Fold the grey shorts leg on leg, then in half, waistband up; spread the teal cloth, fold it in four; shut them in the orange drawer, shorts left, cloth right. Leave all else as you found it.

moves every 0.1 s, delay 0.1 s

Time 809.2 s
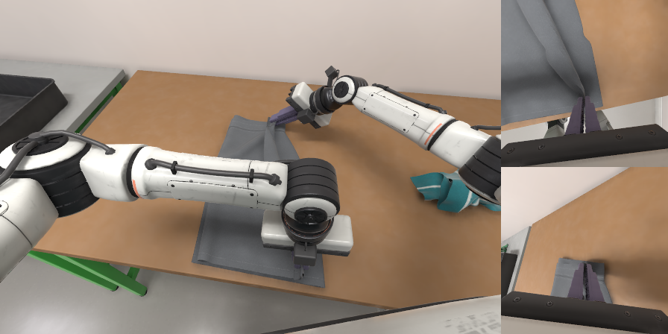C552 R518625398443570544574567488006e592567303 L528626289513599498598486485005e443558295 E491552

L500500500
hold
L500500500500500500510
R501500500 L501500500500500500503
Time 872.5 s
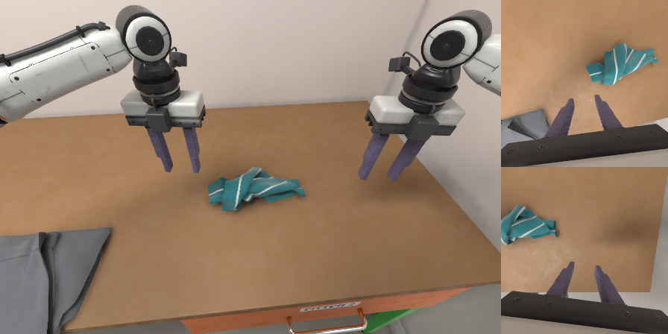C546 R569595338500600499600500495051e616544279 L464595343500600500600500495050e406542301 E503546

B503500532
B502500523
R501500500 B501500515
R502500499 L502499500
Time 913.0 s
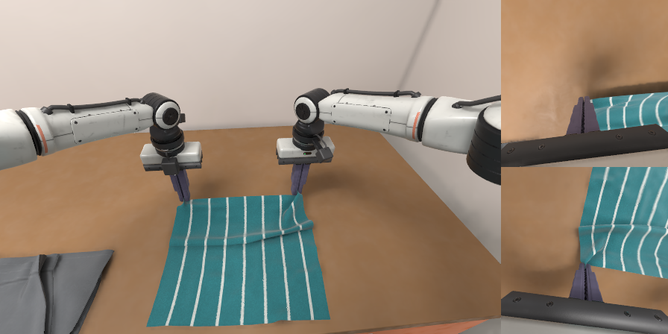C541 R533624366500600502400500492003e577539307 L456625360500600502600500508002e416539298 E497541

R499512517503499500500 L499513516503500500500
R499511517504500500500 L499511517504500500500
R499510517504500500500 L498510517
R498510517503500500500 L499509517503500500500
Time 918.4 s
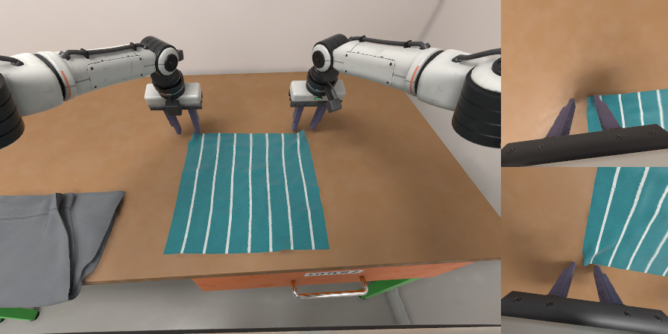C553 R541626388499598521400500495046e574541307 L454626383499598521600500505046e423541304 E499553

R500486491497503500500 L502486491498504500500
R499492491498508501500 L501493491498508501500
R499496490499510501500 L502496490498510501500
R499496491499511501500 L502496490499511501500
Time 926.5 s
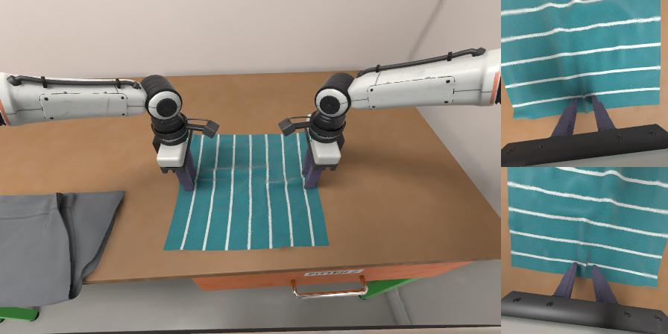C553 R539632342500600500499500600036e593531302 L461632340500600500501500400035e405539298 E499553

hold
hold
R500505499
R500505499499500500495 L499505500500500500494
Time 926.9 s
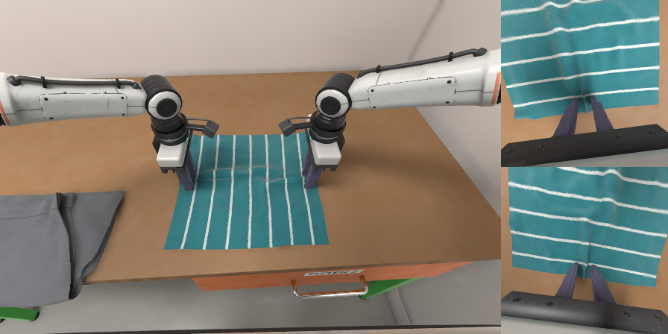C553 R539632342500600500499500600031e593530302 L461632340500600500501500400030e405538298 E499553

hold
R501505500
hold
R501504499500500500494 L499505501500500500495
hold
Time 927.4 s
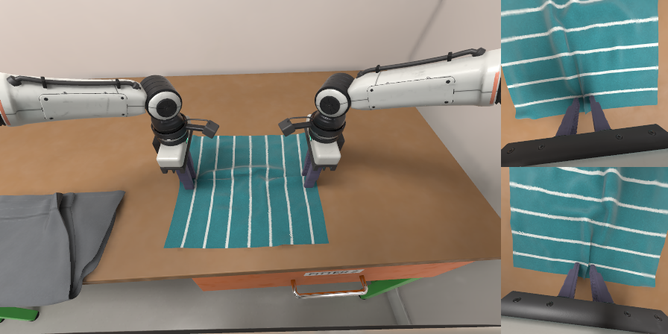C553 R539632342500600500499500600026e593531302 L461632340500600500501500400025e405539298 E499553

R501505500
hold
R501505499499500500495 L499504500500500500494
L499505500
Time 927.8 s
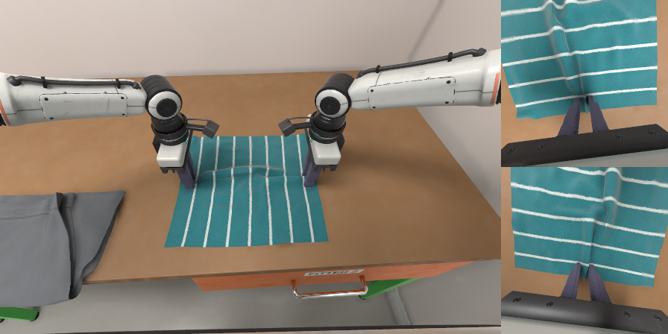C553 R539632342500600500499500600017e593531302 L461632340500600500501500400015e405539298 E499553

R501504499
hold
R501505500499500500494 L499505500500500500494
hold
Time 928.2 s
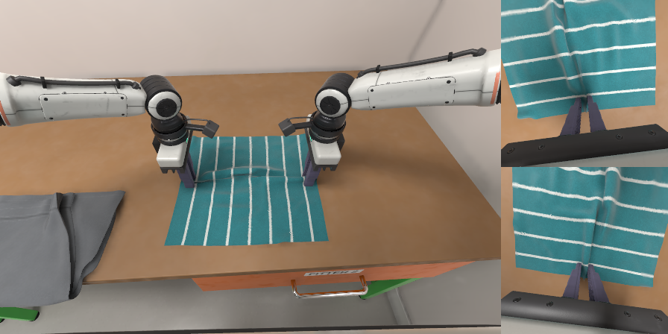C553 R539632342500600500499500600012e593531302 L461632340500600500501500400010e405539298 E499553

hold
hold
R500504499500500500494 L499505500500500500495
R500504499500500500494 L499505500500500500495
hold
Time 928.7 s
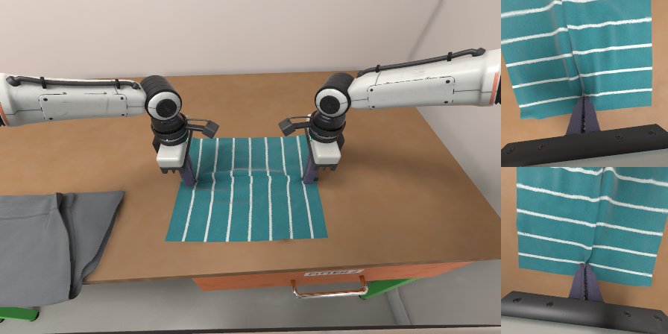C553 R539632342500600500499500600003e593531302 L461632340500600501501501400003e405539298 E499553

R501505499
hold
hold
R501504499
L499506500
R501505499
L499505500
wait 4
R501504499
hold
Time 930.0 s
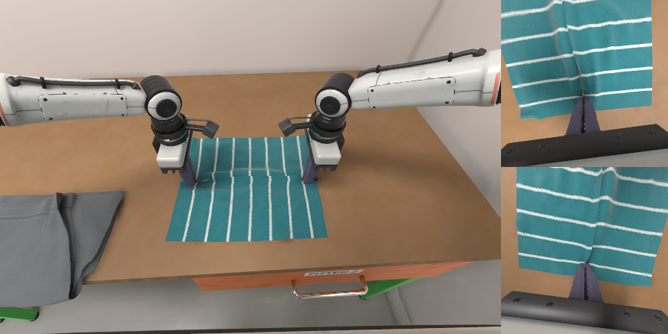C553 R539632342500600500499500600003e593531302 L461632340500600501501501400003e405539298 E499553

R501505499
hold
hold
hold
hold
hold
hold
R501504499
hold
R501505499 L499506500
hold
L499505500
hold
hold
hold
R501504499
hold
R501505499
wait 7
R501504499
hold
R501505499
hold
hold
L499506500
hold
L499505500
hold
hold
hold
R501504499
hold
hold
hold
R501498499 L499498500
R501491499 L499491500
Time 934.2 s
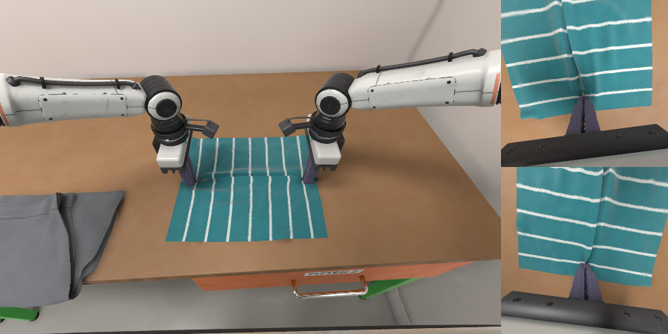C553 R539632342500600500499500600003e593531302 L461632340500600501501501400003e405539297 E499553

R500484500 L499484500
R500482499 L499482500
R500482499 L500482500499499500500
R500481500 L500481501
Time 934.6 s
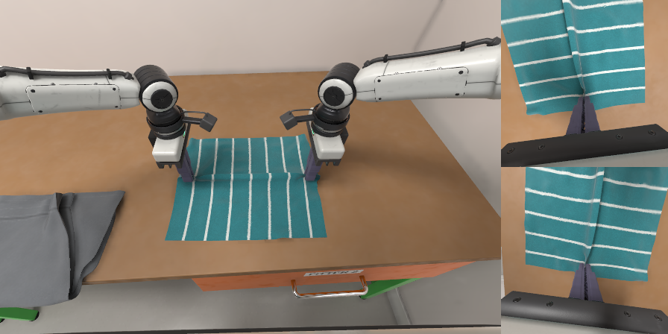C553 R539627341500600500499500600003e595528301 L461628340500600501501501400003e403536296 E499553

R501481500 L499480501
R500480500e502488497 L499480500
R500479500e501487497 L500479500
R500477501500500500500e503488496 L500478501
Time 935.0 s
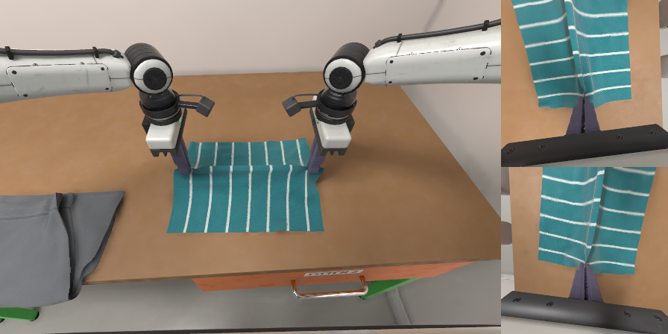C553 R539618341500600500499500600003e596524299 L461618340500600500502500400003e402532296 E499553

R500475501502500501500e506487494 L499474502502500500500
R500472501503500500500 L500471502504501500500
R500469501504501500500 L500469502504501501500
R500468502505501500500 L499469504504500501500e497483495
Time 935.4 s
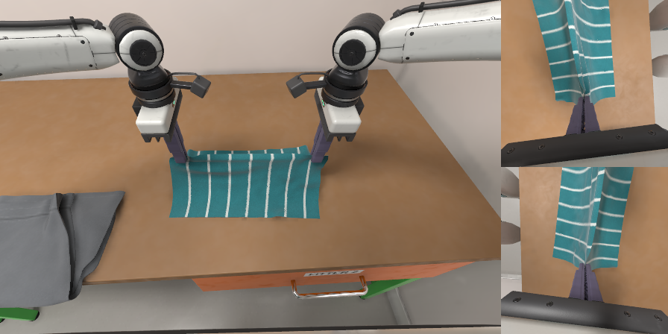C553 R539607341500600503499497600003e598518297 L461607340500600503501503400003e401527294 E499553

R501470503505500500500 L500470504505500500500e497481494
R501472502504501500500 L500472504505501500500
R500478502504502499500 L500478505505502500500
R499485504506503499500 L500485508505503500500
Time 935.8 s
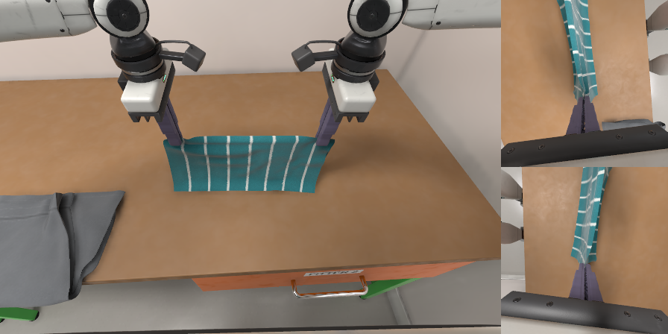C553 R540593342500600510500490600003e601512293 L460594342500599510500510401003e399519292 E499553

R498491506507505499500 L499490514506505499500
R498493509507507499500e496490498 L499493521507507499500
R496494511507508499500 L498495528508508499500
R495494513507508498500 L498495534508509499500
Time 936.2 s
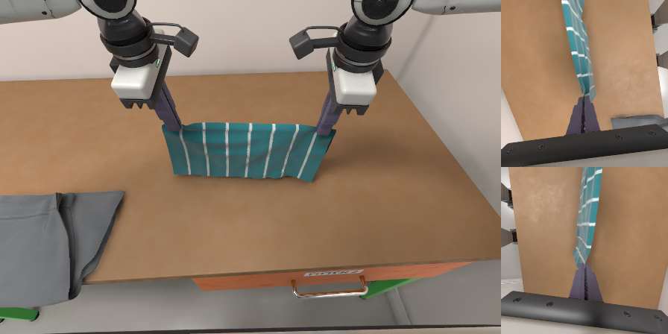C553 R539589344502598518506482598003e600508292 L460589347502598518495518402003e398518291 E499553

R495496513507508498500 L498495538507509499500
R496496513508508499500 L499496540508508498500
R496496512508508499500 L500497539508508498500e507502505
R496497510507508499500 L502497537508508499500e509502506
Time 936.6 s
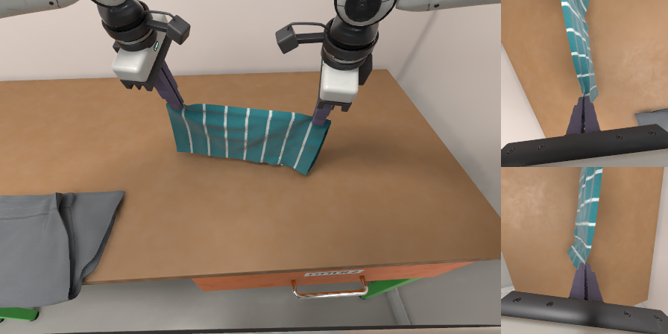C553 R537586350507595530519469593003e596505293 L459586364507595529481530406003e400521292 E499553

R498498508507508499500 L503497534508507499500
R499499506507507499500 L505499529507507499500
R501499504506507498500 L507499525506507499500
R503499503505507498500 L510499522506506498500
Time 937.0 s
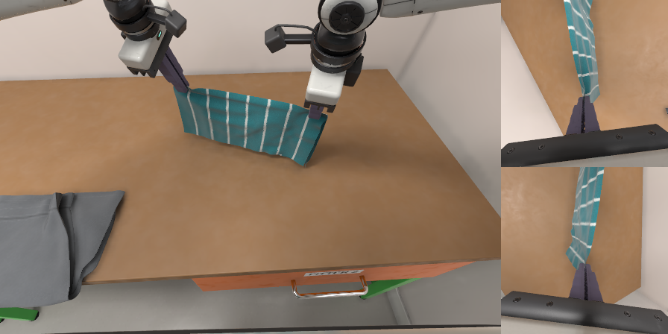C553 R536585354513591539529459587003e592503294 L461585378513592538471540413003e404523295 E499553

R505500502504506498500 L512500519505506498500
R507500502504505498500 L513500518505506498500
R509500503504505498500 L514500518505505498500
R510501504503505498500 L514501517504505498500
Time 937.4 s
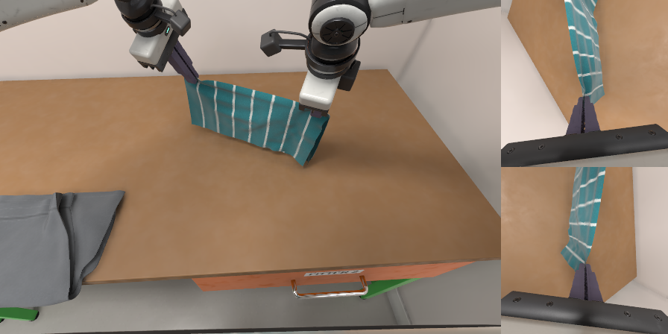C553 R538585355519588543535453581003e590502295 L466585387519588542464547419003e408526298 E499553

R510501504503505498500e497497500 L515501516504505498500
R510502503503505498500e497496500 L516501515504504498500
R510501503503505498500 L515501514504504499500
R510502503503505499500 L516501513504505499500
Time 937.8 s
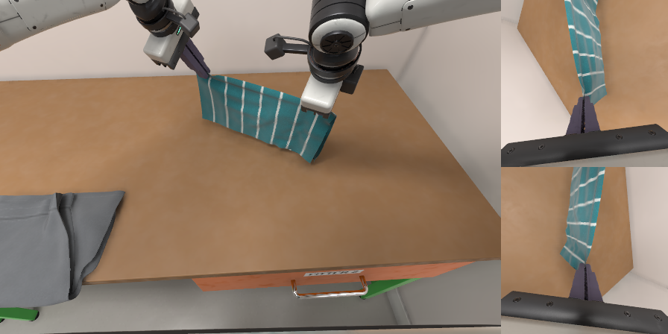C553 R542586357525585546540448575003e589502295 L472586394525585546460552424003e414529301 E499553

R510502503503504499500 L516502512503504499500
R510502503503504498500 L515501512503504498500
R506501501 L510501507
hold
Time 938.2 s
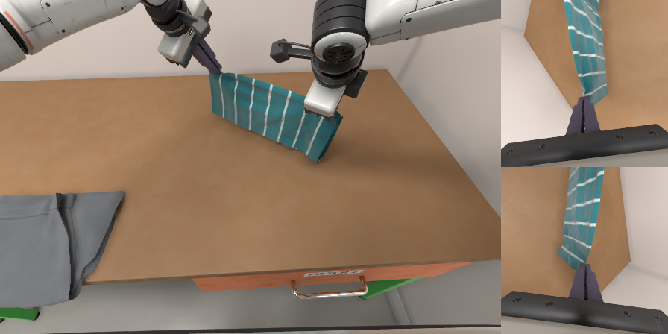C553 R546586358530582548544443570003e589502295 L479587400530583547456556430003e420532303 E499553

hold
L499499500501500500500
hold
hold
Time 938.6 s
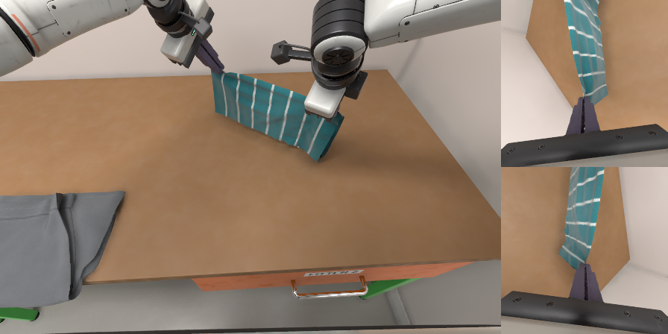C553 R547587358530582548544443570003e589502295 L480587400531582548456557430003e421532303 E499553

L500500500
hold
hold
hold
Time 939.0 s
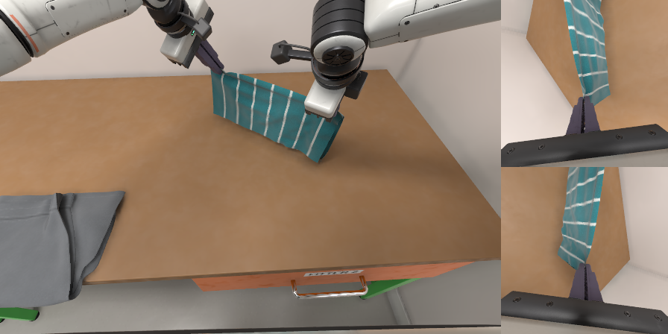C553 R547587358530582548544443570003e589502295 L480587400531582548456557431003e421532303 E499553

hold
R501500500
hold
hold
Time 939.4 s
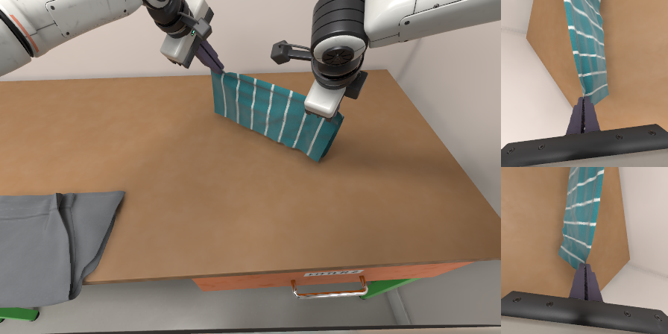C553 R547587358530582548544443570003e589502295 L480587400531582548456557430003e421532303 E499553

hold
hold
hold
hold
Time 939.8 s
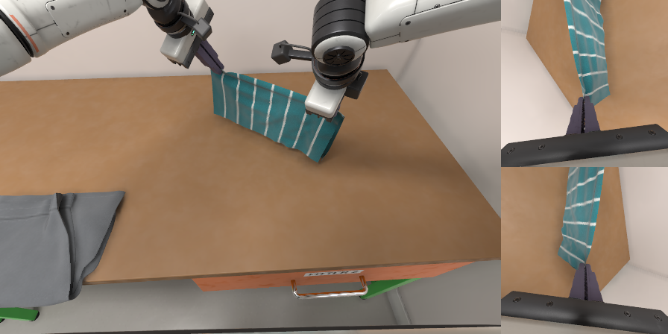C553 R547587358530582548544443570003e589502295 L480587400531582548456557430003e421532303 E499553

hold
hold
hold
hold
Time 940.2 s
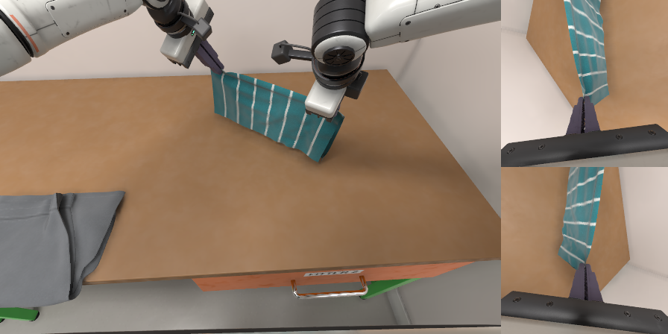C553 R547587358530582548544443570003e589502295 L480587400531582548456557430003e421532303 E499553

hold
hold
R497505497501500500500 L498504496501500500500
R495509493502500499500 L496509492502500499500
R493511491502500498500 L494512490502500499500e481502494
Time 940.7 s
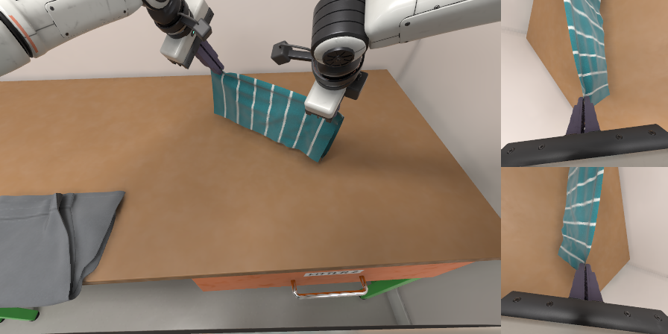C553 R546587358530582549544443569003e589502295 L480587400531582549456557431003e419532303 E499553

R493511490502501498500 L494511490502500499500e482500493
R494512489502501499500 L494511490502500498500
R494513489502500499500e491502504 L494513489502500498500
R492513489502500499500 L493514488502500499500
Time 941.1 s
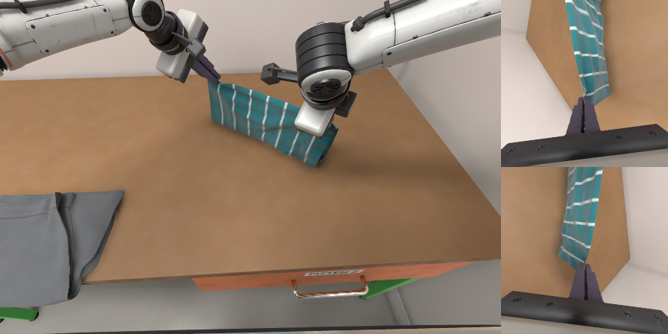C553 R544591353532580551543440567003e585503297 L477591395532579551458561433003e411532300 E499553

R491516487502500499500 L492515487502500499500
R492517487502500499500 L491517486
R491517486501500499500 L491518486501500499500
R491517485501500499500 L491518486502501498500
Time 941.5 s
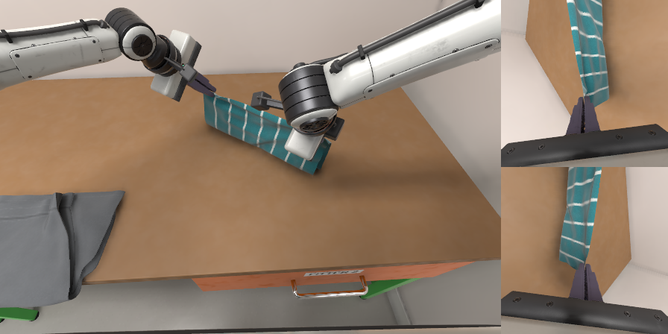C553 R540599348534577554542437565003e580506300 L474598390533577554459563434003e403535296 E499553

R491518485502500498500 L490519485502501498500
R490519484502500498500 L489520484502500499500
R489520484502500499500 L490519484502500499500
R489520483502500499500e477513507 L490519483502500499500
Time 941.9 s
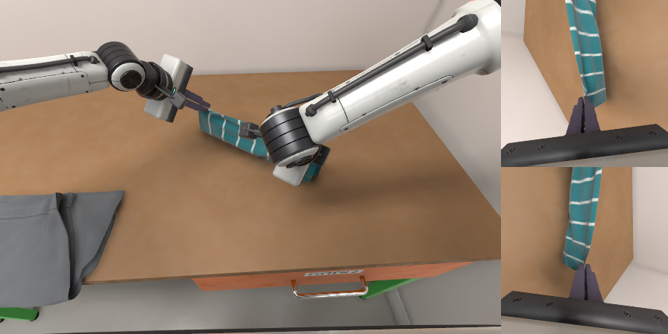C553 R536606341536575556540434563003e572510304 L470607383535575556460566437003e396539292 E499553

R490519483502500499500 L489519483502500499500
R490519483502500499500 L489519483502500498500
R490519484502500499500 L490519484502500498500
R490518485502500498500 L491518485
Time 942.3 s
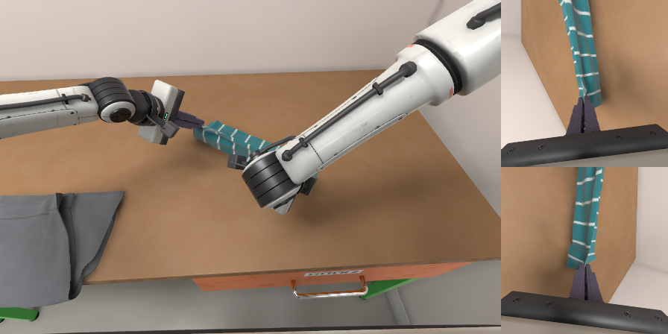C553 R532614335536573558539432561003e563517306 L466614377536573558461569438003e389544286 E499553

R490517485 L491518485501500499500
R491516485501500499500 L491516485502500499500
R491514486501500499500 L491514486502500499500
R491512487502500499500 L492512487
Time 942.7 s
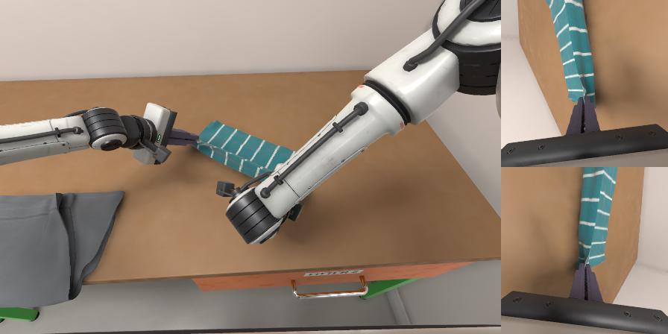C553 R527623327538570560538429559003e554525308 L461623369538570560463571440003e384549280 E499553

R492511487 L491511487501500499500
R492509487501500499500e483509498 L492509487502500499500
R492507487501500499500 L492507488
R492505488 L492506488501500499500
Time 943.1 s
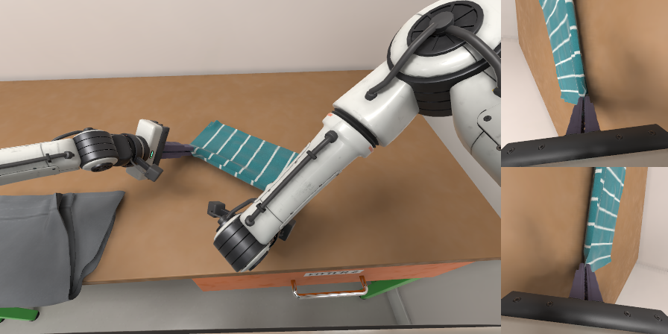C553 R524628322539569561537427558003e546531307 L457628363539568562464573442003e380553274 E499553

R494505489501500499500 L493505489501500499500
R496503493 L496503493
hold
L500500500
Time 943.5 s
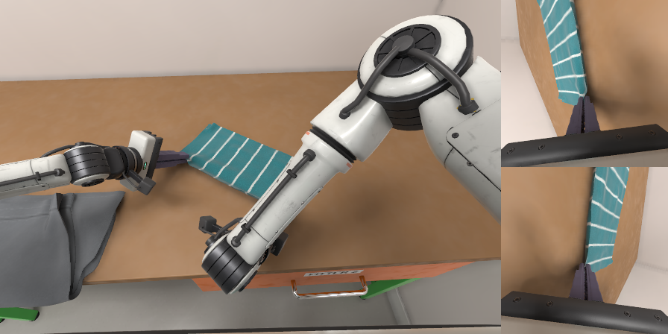C553 R521630317540567563536426557003e541535306 L454630359539567563464574443003e378554270 E499553

hold
hold
R500499500500500500507 L500498501500500500506
R501498501500500500514 L501497501500500500514
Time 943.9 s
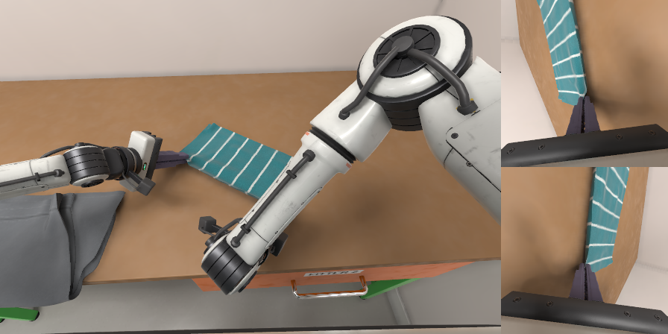C553 R521630317540567563536426557003e541535306 L454630359540567563464574443003e378554269 E499553

R501497501 L501497502
R501497501500499500520 L501497502500500500523
R501497502 L501497501
R500498501 L501497501
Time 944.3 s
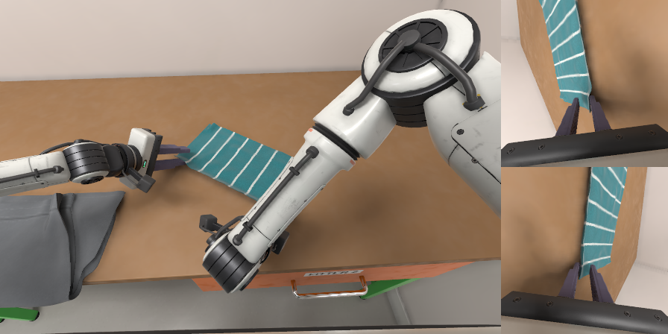C553 R521628318540567563536426557026e542533306 L455628360539567563464574443026e378553270 E499553

hold
hold
hold
R493499489499501501500 L492500488499500501500
R486499478497501502500 L486499477498500502500
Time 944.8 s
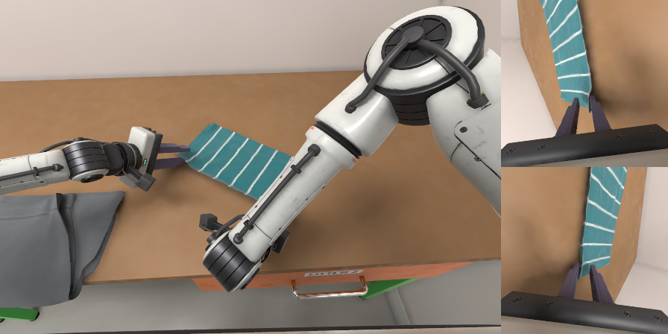C553 R521628318539567563535426557026e542533306 L455628360539567563464574443026e378553270 E499553

R486498478496500503500 L486498479497500502500
R491497486496500503503 L492498487495500503503
R497494495494500504500 L497494495493501504500
R500488499492500505506 L499489499492500505506
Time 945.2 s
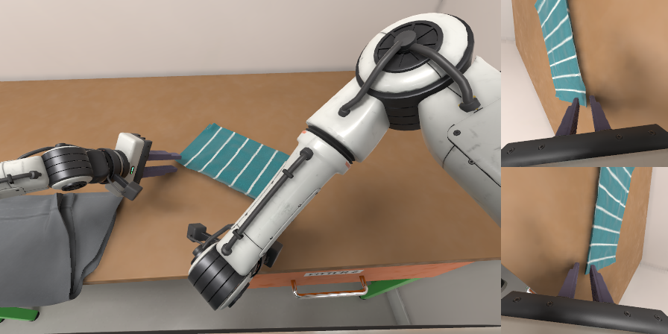C553 R516627310537572559539430560026e541534306 L450627352537571560462570440026e374550265 E499553

R501483501491500505500 L500483503491500506500e507481516
R502480503490500506504 L502480503490500506504e509477519
R503478504490501506500e536478501 L502478504490500506500e510480520
R503479504490500506500e536480499 L503479504489500507503
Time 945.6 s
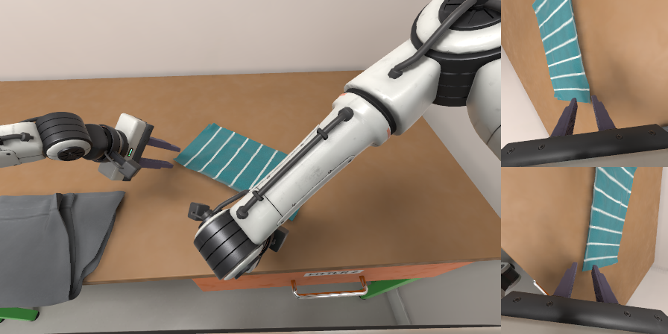C553 R517619310531582549544442569036e553526308 L450620353531581550457559432036e376541271 E499553

R501484504491498506500e533486498 L504483503490499506500
R501492505491496505503e529493497 L504491502491497504500
R501497507493493502500 L505496502493492500500
R501499509495489499500 L507499502496489497500
